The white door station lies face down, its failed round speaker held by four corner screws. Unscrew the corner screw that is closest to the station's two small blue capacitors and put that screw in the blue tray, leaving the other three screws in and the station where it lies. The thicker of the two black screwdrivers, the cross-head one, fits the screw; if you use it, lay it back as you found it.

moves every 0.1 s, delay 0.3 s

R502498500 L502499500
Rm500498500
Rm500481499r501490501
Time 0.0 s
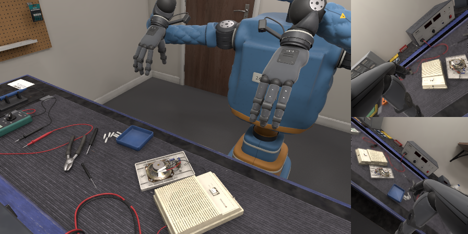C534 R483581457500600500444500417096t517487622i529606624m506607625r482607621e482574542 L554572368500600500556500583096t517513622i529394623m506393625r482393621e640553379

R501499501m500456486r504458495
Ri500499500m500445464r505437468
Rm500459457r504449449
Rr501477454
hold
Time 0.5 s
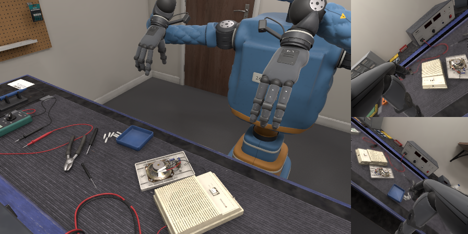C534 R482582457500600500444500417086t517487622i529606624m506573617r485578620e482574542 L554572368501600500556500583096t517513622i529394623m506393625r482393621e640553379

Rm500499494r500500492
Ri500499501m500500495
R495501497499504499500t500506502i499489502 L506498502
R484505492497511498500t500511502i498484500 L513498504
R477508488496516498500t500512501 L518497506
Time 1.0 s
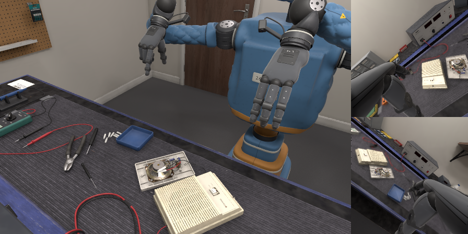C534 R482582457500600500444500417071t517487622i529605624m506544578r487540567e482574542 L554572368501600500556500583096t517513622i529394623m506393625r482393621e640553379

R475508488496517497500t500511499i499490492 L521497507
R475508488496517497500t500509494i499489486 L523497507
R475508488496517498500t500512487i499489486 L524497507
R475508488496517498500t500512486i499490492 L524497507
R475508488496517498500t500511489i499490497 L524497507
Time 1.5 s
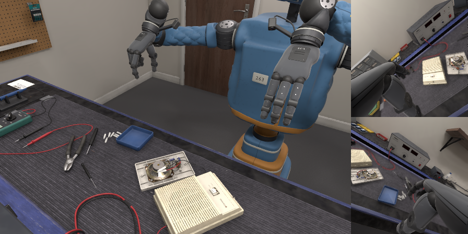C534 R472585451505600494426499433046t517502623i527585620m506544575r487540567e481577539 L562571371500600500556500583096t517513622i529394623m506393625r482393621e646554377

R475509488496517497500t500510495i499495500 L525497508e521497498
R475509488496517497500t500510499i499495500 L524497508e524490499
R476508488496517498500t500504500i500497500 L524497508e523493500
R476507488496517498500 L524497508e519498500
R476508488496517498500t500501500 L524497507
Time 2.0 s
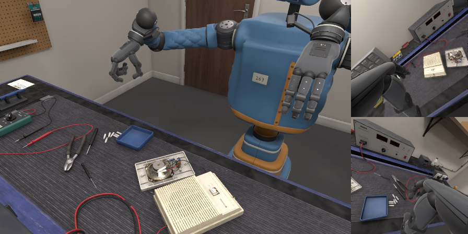C534 R458590445507599486410500457022t517518608i526570609m506544575r487540567e480580532 L573570374500600500556500583096t517513622i529394623m506393625r482393621e657554375

R475508488496517498500t500502500 L524497507e521498501
R475507488496516498500t500499500i500499500 L524497507e522494503
R476507489495516498500t500502499i499496499m500500499r500500499 L523496508e522495503
R476509488496517498500i500499500m500499500r500500499 L522497508e520497503
R475510488496517498500t500504499i500498499m500500499 L520497507
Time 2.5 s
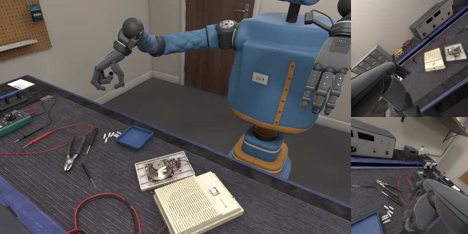C534 R442596437506597476401504491015t517524608i526567609m506544575r487540567e480583522 L587569378500600500556500583096t517513622i529394623m506393625r482393621e669552375

R478516489496515498500t500501500i500502500m500500501r500500501 L517498505
R481525491497513498500r500500501 L515498505
R487529494498509499500 L514497505
R495528498 L513498504
R501519501499501501500 L509498504
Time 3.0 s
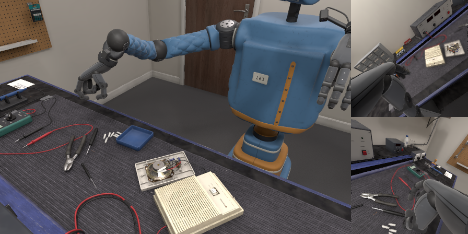C534 R429604430503595467403510520011t517527607i526565608m506544575r487540567e482584510 L597569381500600500556500583096t517513622i529394623m506393625r482393621e679550377

R502507501
hold
L501499500
hold
hold
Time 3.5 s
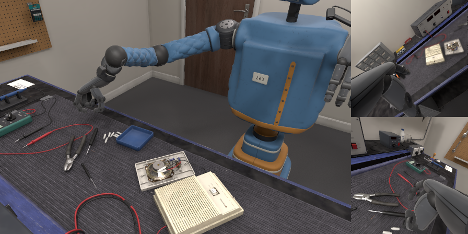C534 R426615429501594466404510526012t517526607i526567609m506544575r487540567e483589508 L601568383500600500556500583096t517513622i529394623m506393625r482393621e683550378

hold
R502497502 L502498502
R502496502
L502498501
hold
hold
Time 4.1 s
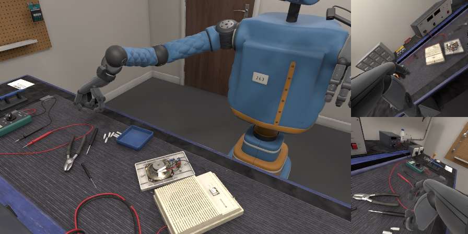C534 R426614429501594466404510526012t517526607i526567609m506544575r487540567e483589508 L602568383501600500556500583096t517513622i529394623m506393625r482393621e683550378

R501516501
R501533502e501511503
R500536503
R500529503
R501523502
R501518501
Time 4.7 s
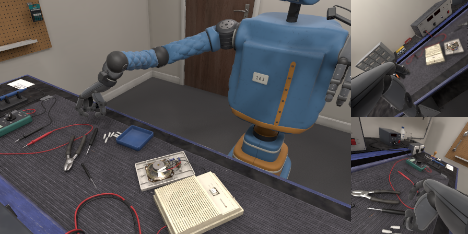C534 R426622429501594466404510526012t517526607i526567609m506544575r487540567e483592510 L602568383501600500556500583096t517513622i529394623m506393625r482393621e684550378

R501513501500501500500
R501509500 L501499501
R501504501
hold
R501498501
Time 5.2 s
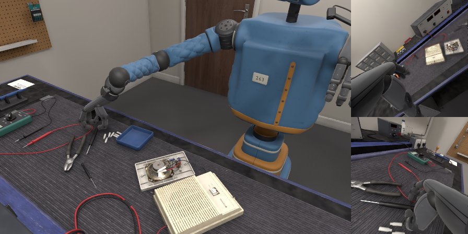C534 R426634430501594466404510526012t517526607i526567609m506544575r487540567e485597511 L602568383501600500556500583096t517513622i529394623m506393625r482393621e683550378

hold
hold
R501500501
R501502501
R501503501
R501502500
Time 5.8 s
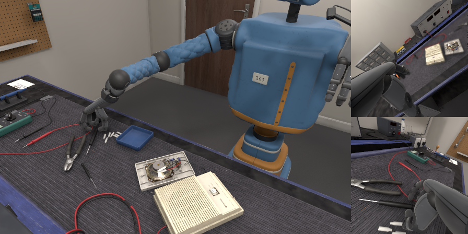C534 R426636430501594466404510526012t517526607i526567609m506544575r487540567e485597511 L602568383501600500556500583096t517513622i529394623m506393625r482393621e683550378

R501502500
R501502501
hold
Ri500500501
hold
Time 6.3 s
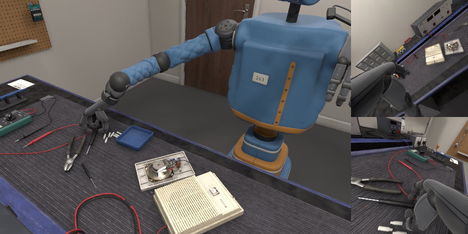C534 R426638430501594466404510526012t517526607i526566608m506544575r487540567e485598511 L602568383501600500556500583096t517513622i529394623m506393625r482393621e683550378

hold
Rt500505500i500495500
hold
hold
Ri500495500
R503500500t500501500i500495500
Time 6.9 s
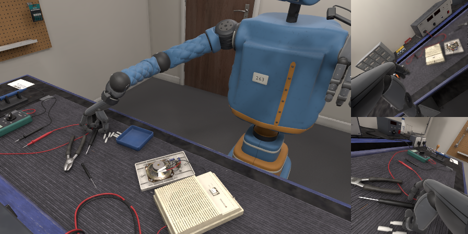C534 R426638430500594466404510526011t517527607i526566609m506544575r487540567e485598511 L602568383501600500556500583096t517513622i529394623m506393625r482393621e683550378

Rt500501500i500495500
Rt500502500i500495500
Rt500503500i500495500
Rt500503500i500494499
R502500500t500499500i500494499
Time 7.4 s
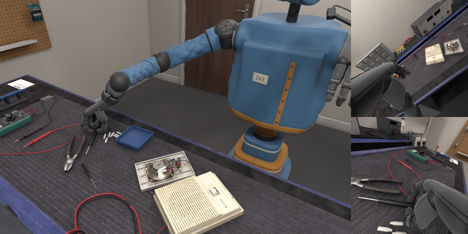C534 R426638430500594466404510526004t517532608i525560609m506544575r487540567e485598511 L602568383501600500556500583096t517513622i529394623m506393625r482393621e683550378

R502499500t501503498i500495497m500500499r500500499
Rt501504498i500495497m500500497r500500498
R503499500r500500497
Rm500500497
Rr500501498
hold
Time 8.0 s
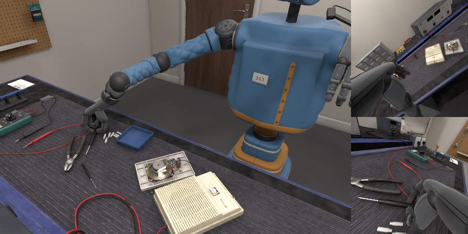C534 R426638430501594466404510526001t517533607i525556609m506544574r487540566e485598511 L602568383501600500556500583096t517513622i529394623m506393625r482393621e683550378

hold
R501496501
R502494501
R501491501
R500488501t501505498i500496498m500500499r500500499
R500485501t501506498i500495498m500500497r500500497
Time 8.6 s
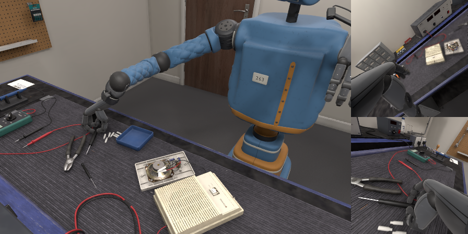C534 R426637430501594466404510526000t517533607i525556609m506544571r487541563e485598511 L602568383501600500556500583096t517513622i529394623m506393625r482393621e683550378

R501483501i500494497
R501483501t501507497m500500497r500500497
R501485501i499493496m500500497r500501497
R501490500
Rm500500497r500501498
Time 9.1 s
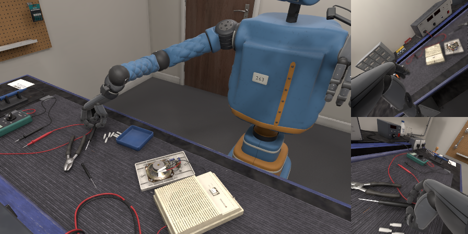C534 R426631430501594466404510526000t517533608i525556609m506544569r487541560e484596511 L602568383501600500556500583096t517513622i529394623m506393625r482393621e683550378

hold
hold
Rm500501499r500501499
R501496501
R501485501
R502473501500499501500
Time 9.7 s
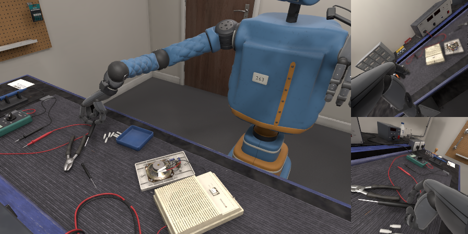C534 R426628430501594466404510526000t517534608i525555609m506544564r487542557e484595511 L602568383501600500556500583096t517513622i529394623m506393625r482393621e683550378

R508468498500495505500
R513470495501491509500
R515476492501489512500
R516482492501488513500
R517487492501487513500
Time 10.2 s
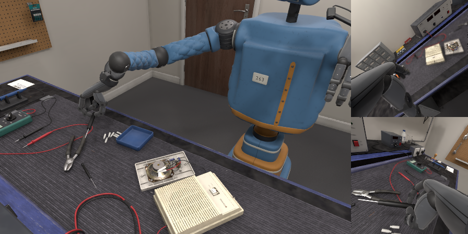C534 R427619430499594466403507523000t517534608i525555609m506545564r486543556e483592511 L602568383501600500556500583096t517513622i529394623m506393625r482393621e683550378

R517489492500487513500e498498511
R517490493500487513500e499499511
R517489493500487513500e500501509
R517490492501487513500e500501507
R516491492501488514500
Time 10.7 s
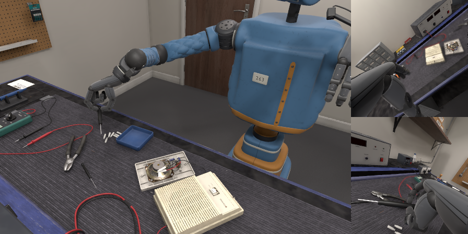C534 R436610424482592466402481498000t517534608i525555609m506545564r486543556e482591517 L602568383501600500556500583096t517513622i529394623m506393625r482393621e683550378

R516490493500488514500
R517490493500487513500
R516490493501487513500
R516490493501487513500
R517490493501488513500
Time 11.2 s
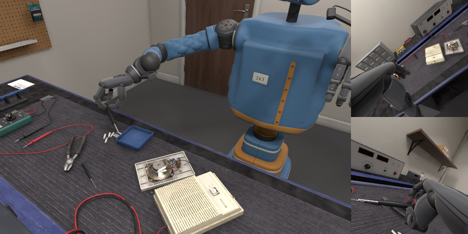C534 R444605420468586461414456475000t517534608i525555609m506545564r486543556e482591522 L602568383501600500556500583096t517513622i529394623m506393625r482393621e683550378

R516490493500488513500
R516491493500487513500
R516491493501487513500
R516490493501487513500
R516490493500487513500
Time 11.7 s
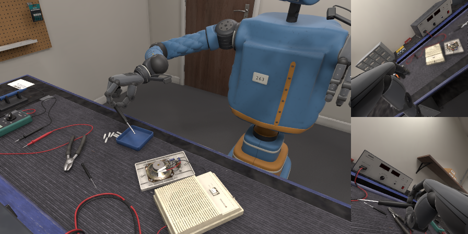C534 R452600415457577454435438456000t517534608i525555609m506545564r486543556e482591526 L602568383501600500556500583096t517513622i529394623m506393625r482393621e683550378

R515492493500488513500
R516493493501488513500t502508496
R516494493501487513500t502507497e499496503
R515494493500487513500
R514495493500487513500t502508496
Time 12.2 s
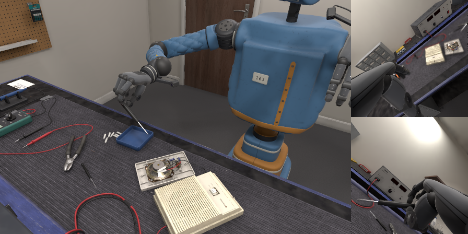C534 R460595410451567444465426442000t517534608i525555609m506545564r486543556e482591529 L602568383501600500556500583096t517513622i529394623m506393625r482393621e683550378

R515497493501487513500
R515497494501488513500t502509496i499492496
R515497494501488514500t503511495i499490494
R515498493501487514500t502509496i499492495
R515499493500487513500t502508497i499493496
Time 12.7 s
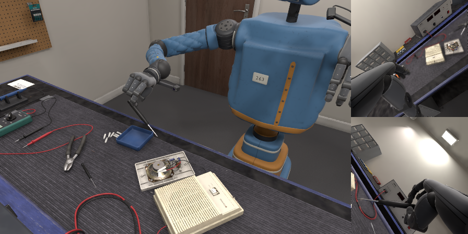C534 R467593406451557434496423437000t517534608i525555609m506545564r486543556e482590531 L602568383501600500556500583096t517513622i529394623m506393625r482393621e683550378

R515499493500487513500t502509496i499492495
R515499493501487513500t503511495i499491494
R515499493501487513500t503512494i499489493
R515498493501487513500t503513494i499488493
R514498493501488513500t503515493i499487492
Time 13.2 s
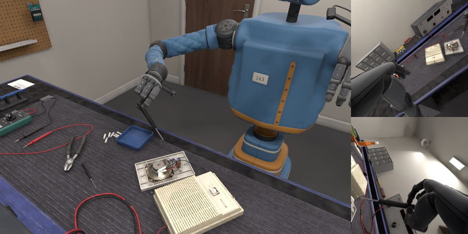C534 R476593401455544422534428439000t517534608i525555609m506545564r486543556e482591531 L602568383501600500556500583096t517513622i529394623m506393625r482393621e683550378

R514499493500488513500
R514499493500487513500i499487491
R514499493501487513500
R514498493501488513500
R515498493501487513500
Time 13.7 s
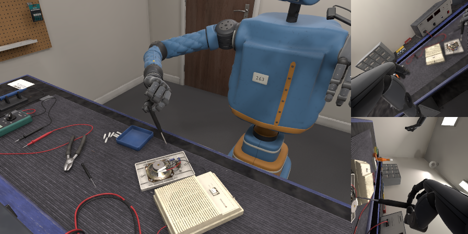C534 R483592397463536414561440449000t517534608i525555609m506545564r486543556e482590527 L602568383501600500556500583096t517513622i529394623m506393625r482393621e683550378

R514498493501487513500t503513493i499488492
R513499493501488512500t503509496i499491495m500500499
R509498496501493507500t503507496i500493495
R504498499500498503500t502507497i499493496
hold
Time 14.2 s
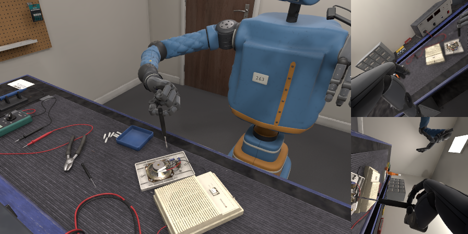C534 R491592391479530407587462468000t517534608i525555609m506545564r486543556e481588520 L602568383501600500556500583096t517513622i529394623m506393625r482393621e683550378

Rt502507497
R500499501500501500500
R501499501501506500500
R502499500501512500500
R503498500500515500500m500500501
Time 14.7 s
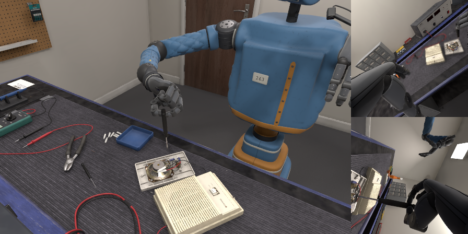C534 R493592391481529406589466471000t517534608i525555609m506545563r486543556e481587518 L602568383501600500556500583096t517513622i529394623m506393625r482393621e683550378

R503499500500517500500
R503499500500519500500t502508496i499492495e498463491
R502500500500523500500t502510495i499491494e500469486
R502502500501526500500t502511494i499490493
R501503500502528500500t503512494i499489493
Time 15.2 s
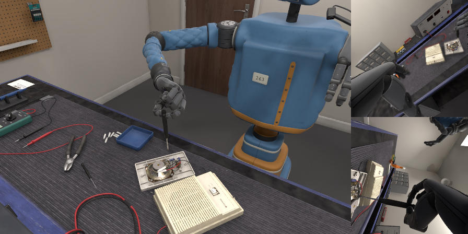C534 R493593390458530414579466449000t517534608i525555609m506545564r486543556e480578519 L602568383501600500556500583096t517513622i529394623m506393625r482393621e683550378

R502503499502529500500t503514493i499487491
R502503499501530500500
R502504499501531500500
R502504499501531500500e521503446
R502504498500531499500e524505448
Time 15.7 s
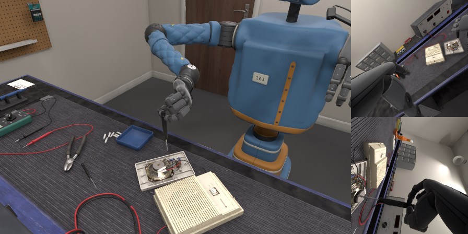C534 R492594391422532446545467417000t517534608i525555609m506545564r486543556e481567506 L602568383501600500556500583096t517513622i529394623m506393625r482393621e683550378

R502504498500530499500e528509450
R502505499500528499500e529511456
R502505499500526499500e530508460
R502505499500524499500t503512494i499489493e530506465
R501504499499522499500t503513493i499487492e529508469
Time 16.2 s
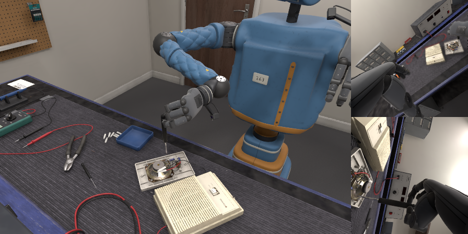C534 R491597392406533496493468405000t517534608i525555609m506545564r486543556e492569480 L602568382501600500556500583096t517513622i529394623m506393625r482393621e683550378

R501503499499520499500t503512494i499489493
R500504500500517499500t503511495i499490494m500500499
R500502501500511499500t503509496i499491495
Rt502506497i499494496
hold
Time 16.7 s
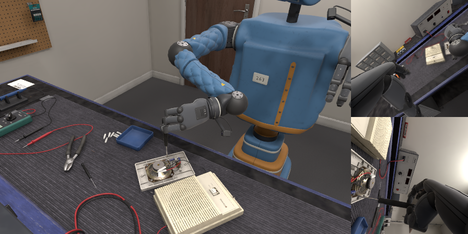C534 R492600392413534535454468417000t517534608i525555609m506545564r486543556e507572463 L602568382501600500556500583096t517513622i529394623m506393625r482393621e683550378

hold
hold
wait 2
R499499502
hold
hold
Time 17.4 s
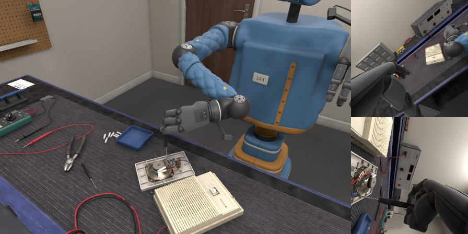C534 R492601392416535541448469420000t517534608i525555609m506545563r486543556e510574460 L602568382500600500556500583096t517513622i529394623m506393625r482393621e683550378

R499498501
R499498500
R498497498
R499498499
R500499501
hold
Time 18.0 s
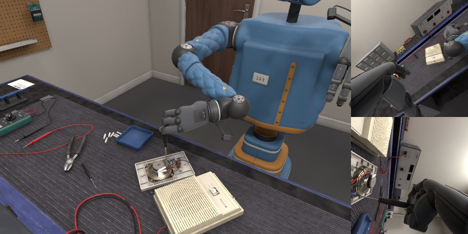C534 R491601392416535541448469420000t517534608i525555609m506545563r486543556e510574460 L602568382500600500556500583096t517513622i529394623m506393625r482393621e683550378

hold
R500500501
hold
R501501502
R500501502
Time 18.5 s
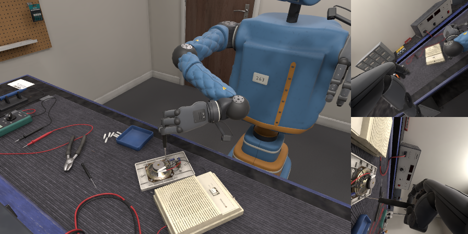C534 R491601391416535541448469420000t517534608i525555609m506545563r486543556e510574460 L602568382500600500556500583096t517513622i529394623m506393625r482393621e683550378

R500501502
R500501502
hold
R500501502
R500502502
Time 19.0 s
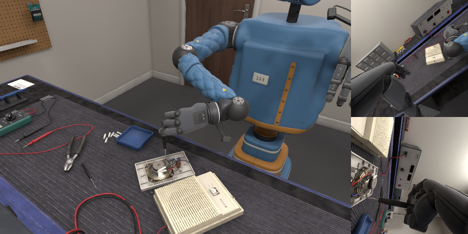C534 R491602391416535541448469420000t517534608i525555609m506545563r486543556e510575460 L602568382500600500556500583096t517513622i529394623m506393625r482393621e683550378

R500502502
R500502502t502508497i499492495m500500501
R500501502t502509496i499491494
Rt503511495i499489493
Rt503512494i499488492
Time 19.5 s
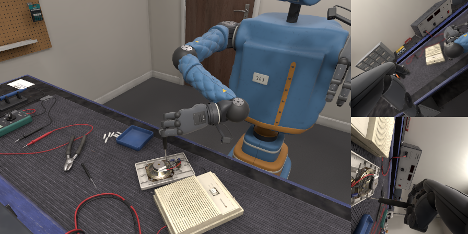C534 R491603392416535541448468420000t517534607i525555609m506545563r486543556e510575460 L602568382500600500556500583096t517513622i529394623m506393625r482393621e683550378

Rt504514493i499486491
R500500502500498500500
R501500502500495501500
R501500502500491501500
R500500502499488501500
R500500502499485501500e483494515
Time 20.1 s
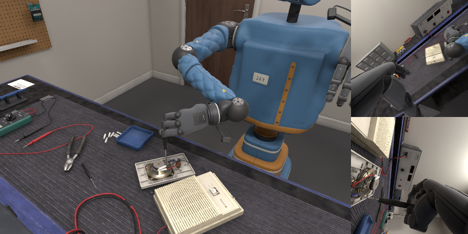C534 R491603392415535539450468419000t517534607i525555609m506545564r486543556e510575460 L602568382500600500556500583096t517513622i529394623m506393625r482393621e683550378

R500500502500483501500
R501500503500482501500
R501500503499482501500
R500500502499482502500
R500500502500481502500
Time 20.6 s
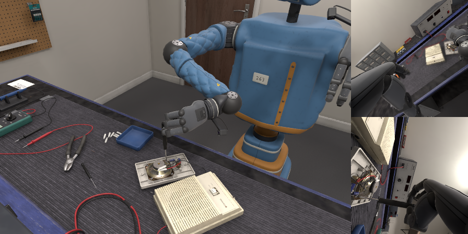C534 R491603391407533515474467409000t517534607i525555609m506545564r486543556e502573468 L602568382500600500556500583096t517513622i529394623m506393625r482393621e683550378

R501500503500481502500e484494523
R501500503499482501500
R501500502499482501500
R501500503500481501500
R500500503500481501500
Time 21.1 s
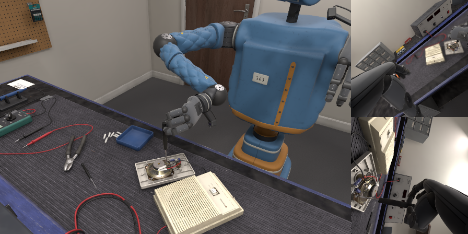C534 R492603391406529483506465406000t517535607i525556610m506545564r486543556e492570480 L602568383500600500556500583096t517513622i529394623m506393625r482393621e683550378

R500500503499481502500e488496528
R501500502499481502500
R501500502500481501500
R501500503500481501500
R500500503499481501500
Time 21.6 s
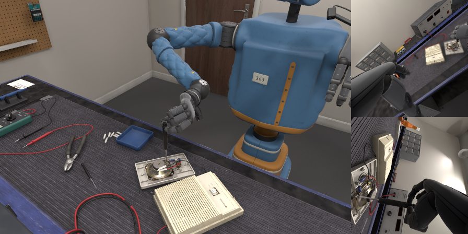C534 R492603390415527455535465413000t517535607i525556610m506545564r486543556e485568495 L602568383500600500556500583096t517513622i529394623m506393625r482393621e683550378

R500500502499481501500t504513495i499485489
R500500502499481502500e496507520
R501500502499480502500
R501500502500481501500
R501500503500486501500e500525513
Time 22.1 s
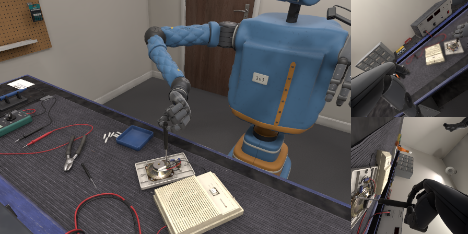C534 R493603390435524428563465431000t517535607i525556610m506545564r486543556e481570509 L602568383500600500556500583096t517513622i529394623m506393625r482393621e683550378

R500500502500490501500
R499500502500492501500
R499500502500493501500
R500501501500492501500e500496496
R500501501500489501500
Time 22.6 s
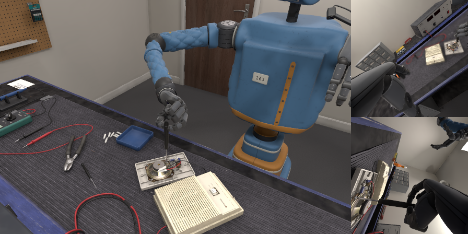C534 R494603390457522412581467452000t517535607i525556610m506545564r486543556e480579517 L602568383501600500556500583096t517513622i529394623m506393625r482393621e683550378

R501501501500485501500
R501500502500482501500
R500500502500481502500
R500500502500481502500
R500500501500482502500
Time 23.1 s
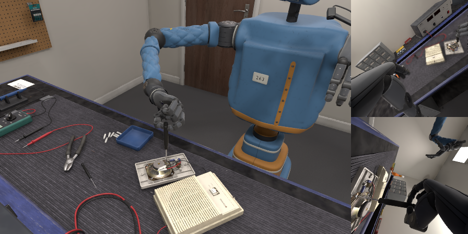C534 R494603390477520405591468472000t517535607i525556610m506545564r486543556e480573515 L602568383501600500556500583096t517513622i529394623m506393625r482393621e683550378

R499500501500482502500
R499500501500482502500
R500501501500481502500
R501501501500482501500e514505462
R501501501500489501500
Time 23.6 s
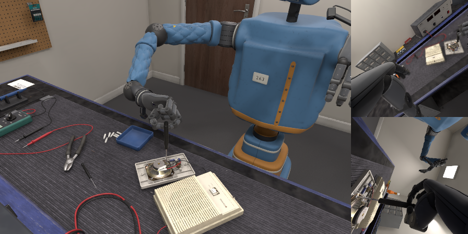C534 R494603391510520403596472504000t517535607i525556610m506545564r486543556e482566503 L602568383501600500556500583096t517513622i529394623m506393625r482393621e683550378

R501500500
R501500501499499500500
hold
hold
R501497499
